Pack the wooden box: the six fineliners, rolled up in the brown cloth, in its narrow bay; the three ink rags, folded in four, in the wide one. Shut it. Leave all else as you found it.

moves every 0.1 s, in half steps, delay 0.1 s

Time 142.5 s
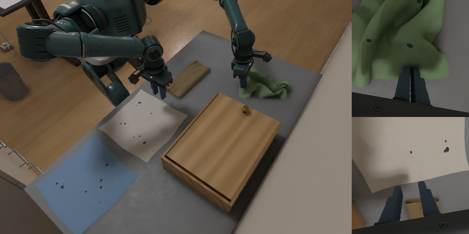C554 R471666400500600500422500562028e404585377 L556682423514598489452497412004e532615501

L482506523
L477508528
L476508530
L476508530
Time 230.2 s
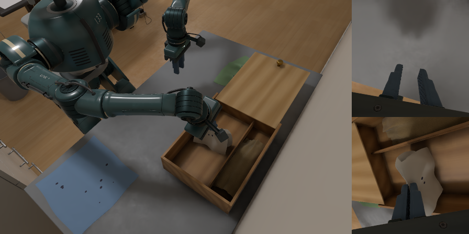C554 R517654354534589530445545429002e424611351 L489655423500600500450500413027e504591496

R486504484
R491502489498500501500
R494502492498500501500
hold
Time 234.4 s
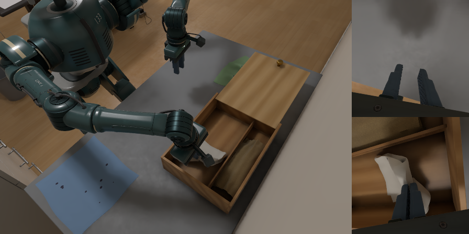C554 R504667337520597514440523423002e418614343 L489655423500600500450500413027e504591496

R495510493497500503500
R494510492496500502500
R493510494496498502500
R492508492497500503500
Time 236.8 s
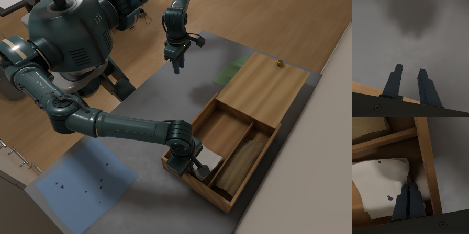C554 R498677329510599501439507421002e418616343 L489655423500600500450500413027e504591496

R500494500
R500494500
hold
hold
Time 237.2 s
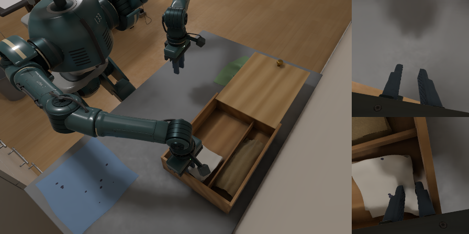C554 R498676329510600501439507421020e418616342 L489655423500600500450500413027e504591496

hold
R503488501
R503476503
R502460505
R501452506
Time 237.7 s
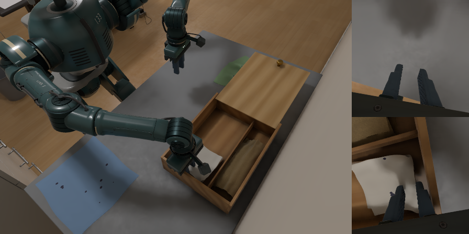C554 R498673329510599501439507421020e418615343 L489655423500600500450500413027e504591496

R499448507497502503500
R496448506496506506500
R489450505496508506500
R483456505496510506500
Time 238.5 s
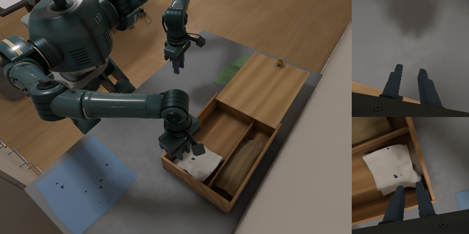C554 R493655332505600496430501429020e415602342 L489655423500600500450500413027e504592496

R479492507503510501500
R485494506503508501500
hold
R498498501
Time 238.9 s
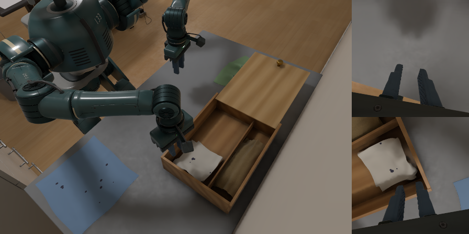C554 R488653334504600497424501435020e410600339 L489655423500600500450500413027e504592496

hold
hold
R496500495500502500508 L497502493500506500540
R490500491500506500500 L492502486500512500540
R481500487500510500500 L486504478497518499540
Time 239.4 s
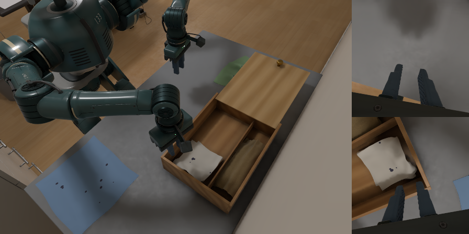C554 R488653334504600497424501436026e410600339 L489655422500600500449500414032e504592495

R476500485500512500500 L482504473497522499540
R474500481500514500500 L479506472497524499540
R476500480501514502500 L481504471497524499540
R474500481503514501500 L481504471497526499500
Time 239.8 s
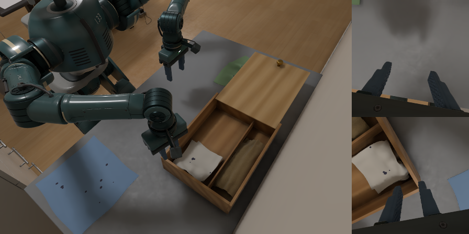C554 R483653331504600497418501442028e405599335 L486656417501600499437499423068e504591490

R475500483502514499500 L481504471497526499500
R474502481500514500500 L481506471497524499500
R474500481500514500500 L481504471497524499500
R474500481500514500500 L481504471499526498500
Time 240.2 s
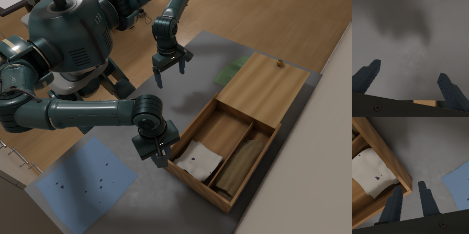C554 R478653326504600497413502451028e400599332 L481657411501600497423499436099e504592483

R474500481500514500500 L481504471499526498500
R477500482501514502500 L481506471497524499500
R475500483503514501500 L481506471497524499500
R474500481502514499500 L481504471497524499500e494496472
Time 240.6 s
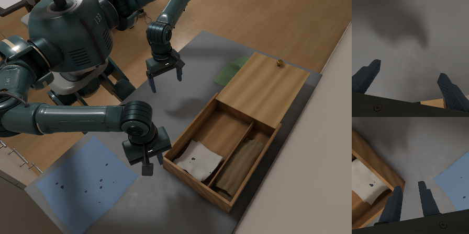C554 R472653322503600497408502461028e395598329 L477658405502600496412499452099e504592476

R474500481500514500500 L479504472497526499500
R476500485501514502500 L481504471497526499500
R476500486501514502500 L481506471497524499500
R476500486500514500500 L481504471497524499500
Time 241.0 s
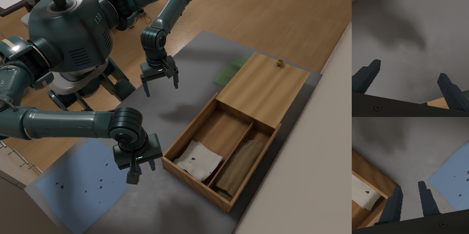C554 R467653318503600498404502471028e390598327 L473659399501600494405499469099e503592469

R477500488500514500500 L478504470497526499500
R478500490500514500500 L477506468496524500500
R478500490501514502500 L474506466496524500500
R478500490503516501500 L469506459496526500500
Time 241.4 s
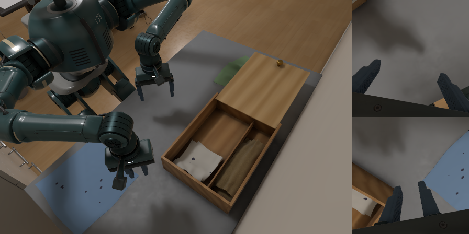C554 R462653316503600497402502481028e385598326 L468660392501600492401500487099e501594463

R478502490503514501500 L465506456496524502500
R478502490500514500500 L463508455495524502500
R478500490500514500500 L460508454494524501500
R478498490501514502500 L460508454494524501500
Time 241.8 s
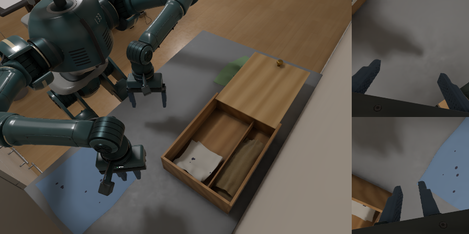C554 R457653314502600498400502492028e381598324 L461662383498599489400499506099e499596454

R478500490501514502500 L463506455495524502500
R478500490500514500500e481494497 L463508455495524502500
R478500490500514500500 L460506454494524501500
R479500492501514502500 L460506454494524501500
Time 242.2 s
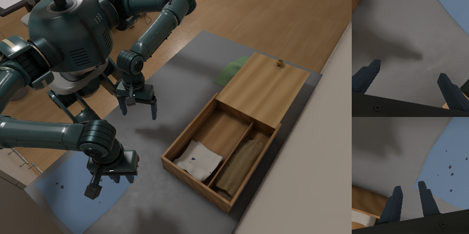C554 R452653311501600498400501503028e376598323 L453663373495599485403498524099e494599445

R479500492501514502500 L463508455495524502500
R478500490502514499500 L463508455495526502500e473510464
R478500490502514499500 L461508456495526502500e470512463
R478500490501514502500 L460506454494524501500
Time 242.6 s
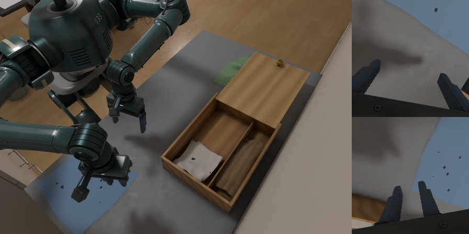C554 R448653309501600499401501514028e372598323 L444665363490598483409498542099e489602436

R478500490501514502500 L462508453494524501500
R478500490500514500500 L462514453495522502500
R478500490500514500500 L460524454495520502500
R481500491500514500500 L463532455495516502500
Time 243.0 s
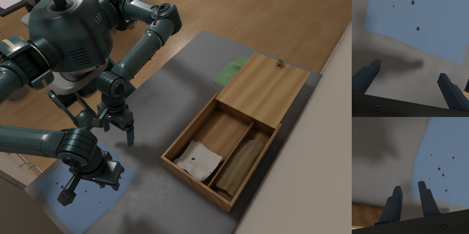C554 R443653307501600499403501524028e368598322 L436667353486597481418499558099e481607428

R481500491501514502500 L465538456495512502500
R481500491501512502500 L473540464496510502500
R483500492500510500500 L482538475496506502500
R489500494500508500500 L490532487
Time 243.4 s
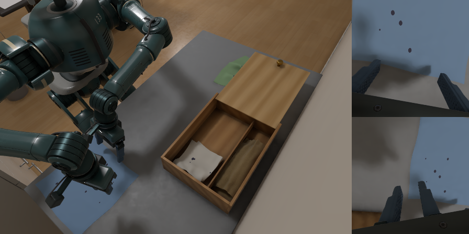C554 R439653305500600500406500534028e365599322 L428675344482596480425500566099e473614421

R492500497500506500500 L495524493
L499514498500500500500
hold
R500500500 L500500500
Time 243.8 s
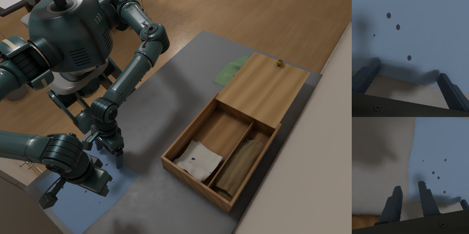C554 R437653304500600500408500538028e363599322 L427680342482596479425500567099e472617419

hold
hold
L497504499
L497508497
L497508497
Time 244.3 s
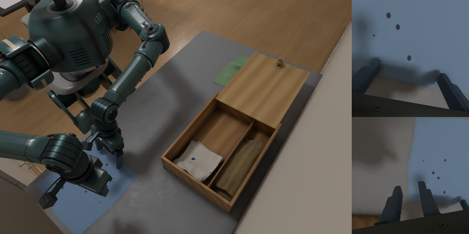C554 R437653304500600499408500538028e363599322 L427680342482596479425500567099e471617419

L499506498
L500504500
L500504500
hold
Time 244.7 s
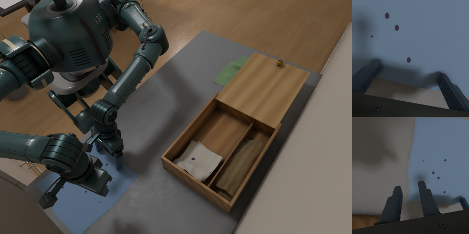C554 R437653304500600499408500538028e363599322 L426682342482596479425500567099e471618419

L500504500
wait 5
L503504503
L509504509
L514504518
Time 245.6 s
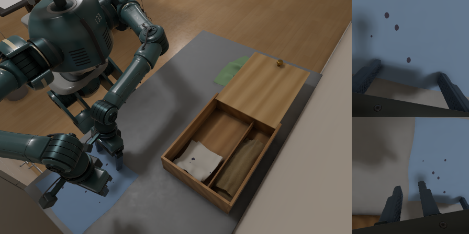C554 R437653304500600499408500538028e363599322 L426682342481596479425500567099e471619419

L520504526
L525504531
L525504533
L524504533502498499500
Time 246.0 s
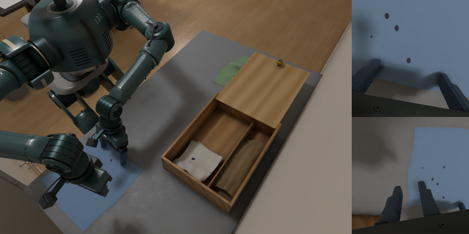C554 R437653304500600499408500538028e363599322 L430682347481596479425500567099e477617423

L524504533
L525504531
L525504531
L525504533500498500500
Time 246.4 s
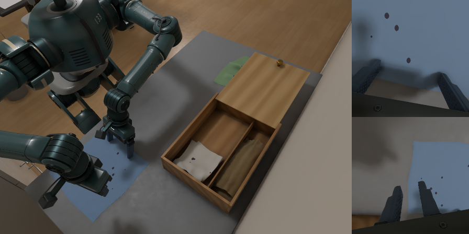C554 R437653304500600500408500538028e363599322 L435682353482596479425500566099e483616428

L525504533
L525504533
L524504533
L524504533
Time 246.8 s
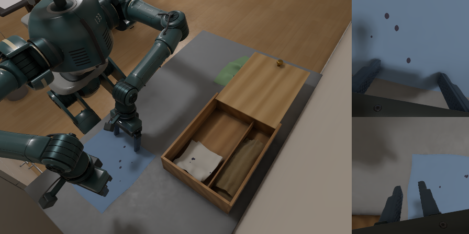C554 R437653304500600500408500538028e363599322 L440682360482596478424500565099e489615434

L525504531502498499500
L525504531
L525504533
L525504533
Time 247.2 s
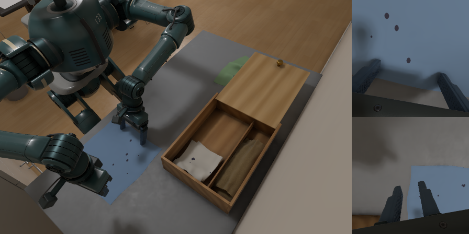C554 R437653304500600500408500538028e363599322 L445682366482596478423500564099e494614440

L524504533
L524504533502498499500
L525504533
L525504533
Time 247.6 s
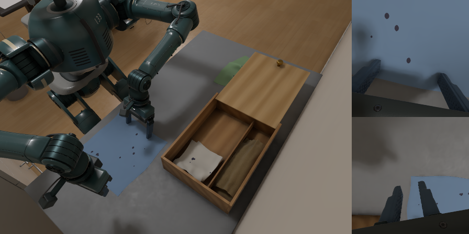C554 R437653304500600500408500538028e363599322 L450682373482596478423500564099e499613447

L524504533
L524504533500498500500
L525504533
L525504533
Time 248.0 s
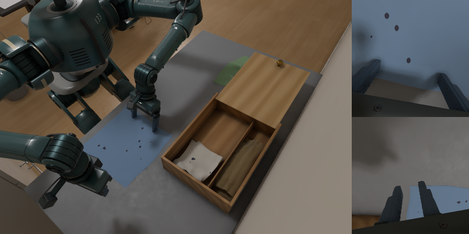C554 R437653304500600500408500538028e363599322 L455682380483596478422500563099e503613454

L525504531
L524504533502498499500
L524504533
L525504533
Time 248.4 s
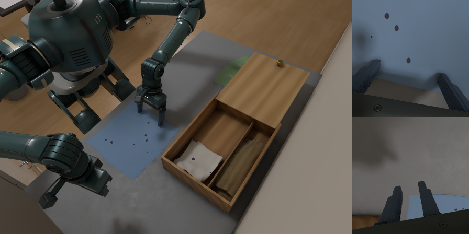C554 R437653304500600500408500538028e363599322 L460682386483596478422500562099e506613462

L525504533
L522504530
L518504527
L516504521
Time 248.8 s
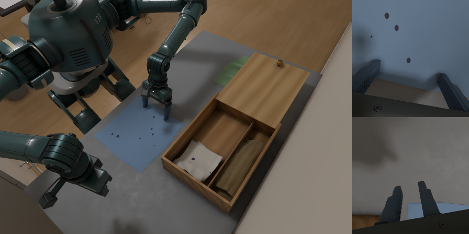C554 R437653304500600500408500538028e363599322 L465682392483596478422500562099e508613470

L513504518502498499500
L507504512
hold
hold
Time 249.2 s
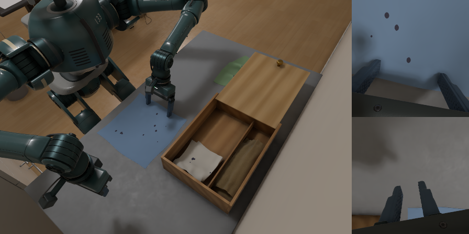C554 R437653304500600499408500538028e363599322 L467682396483596478421500561099e509613474

hold
R502502525501504502500 L501488502
R504506544503506501500 L501476502
R505504535 L500478500
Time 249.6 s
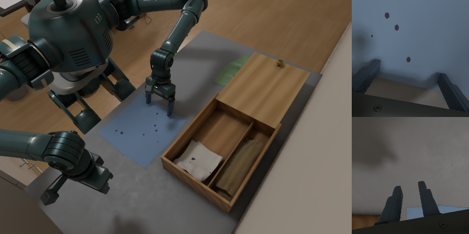C554 R437653308499600500408499540028e363599322 L468680396483596478421500561099e509613474

R501500513500502500500
hold
hold
R500504511500502500500 L500500500502500499460
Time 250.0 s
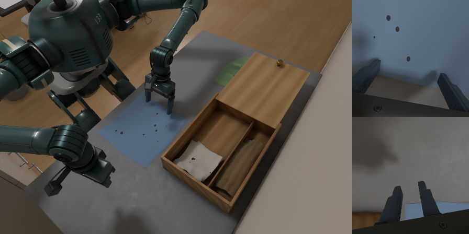C554 R437653311500600500409500541028e362599322 L468679396484596478421500561099e509611474

R501510526500504500500 L500500500504500498460
R501514541500506500500 L500500500505500498460
R501516552500508500500e496494502 L503500501507500495460
R501518556500510500500e499492503 L503500501508498494460
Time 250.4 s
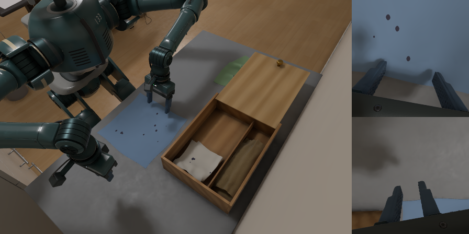C554 R437656317500600500410500544028e362599322 L468679396485597481421500561075e508611473

R502518558500510500500 L500500500508498494460
R501518556500508500500 L500500500507500495466
R501518556502508499500 L503500501506500493500
R499518557502510499500 L503500501508500492500
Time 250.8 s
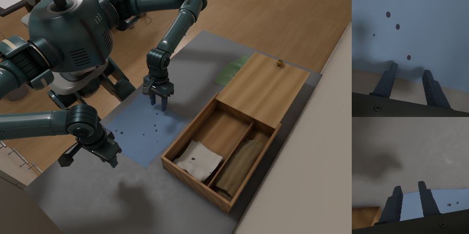C554 R438660329500600500414500550028e362598322 L468679396489599487421500561039e507609469

R502520558500510500500 L500500500508498494500
R500522555500508500500 L500500500508498494500
R501526552500506500500 L500500500508500494500
R500534548501504502500 L500500500508500494500
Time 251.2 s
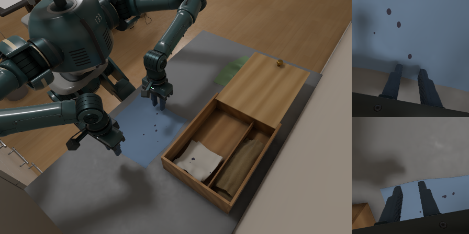C554 R438664342500600500417500556028e365598322 L468679396494600493420500560028e506608465

R502540543501504502500 L503500501507498495500
R501538537502504499500 L501500502507500495500
R500532530 L500500500507500495500
R499524522500502500500
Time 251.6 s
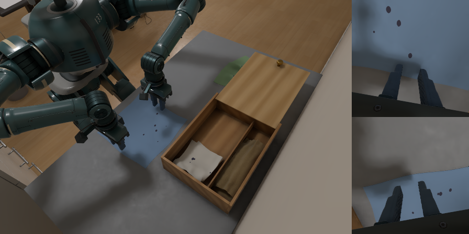C554 R438672351500600500419500558028e369599322 L468679397498600498420500560028e505606462

R498518516 L500500500504500498500
R500510509 L500500500502500499500
Re503494501
hold
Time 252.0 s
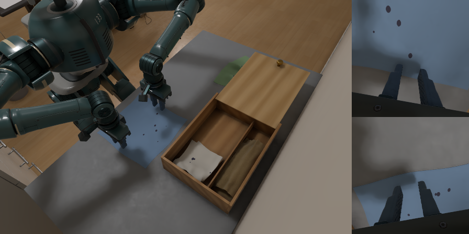C554 R438675354500600500419500559028e372600322 L468679396499600500420500560028e504606460

R502498499
R500500500
R501508502 L500504500
R499518503 L498508501
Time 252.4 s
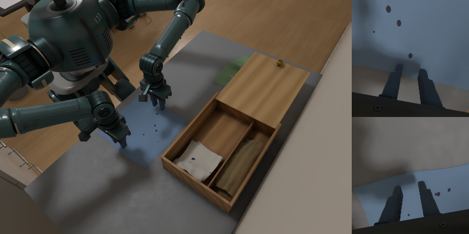C554 R438675354500600500419500559028e372599322 L468679396499600500420500560028e504606460

R498524505 L498510501
R498526505 L496512502
R498524505 L498510501
R500518504 L498508501
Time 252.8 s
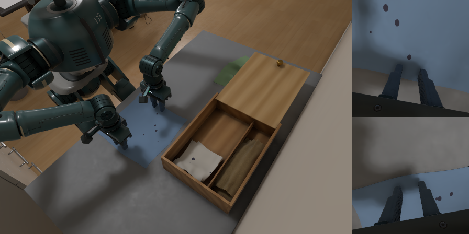C554 R437681354500600500419500559028e373601322 L468681397499600500420500560028e504607460

L500504500501498497500
hold
R500500500 L500500500500500500500
L500500500
